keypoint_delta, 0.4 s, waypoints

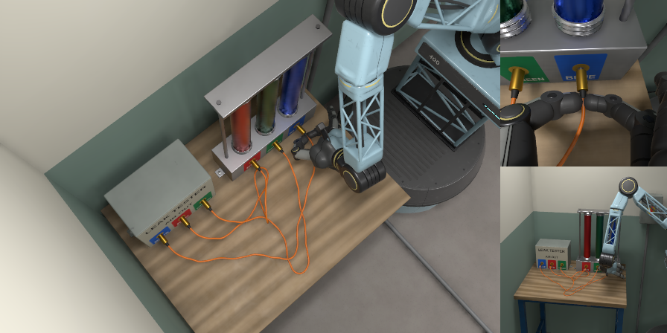R 163 1405 518, -42 69 60, 82 1 57, 0, tips 0 -14 157, 30 102 173, 0 9 159, -30 102 173. Base. Camera 1448, 0 96 29, 100 0 0

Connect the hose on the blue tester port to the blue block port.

R493500510500499500500499500t500519488i500498501m500471479r500496502
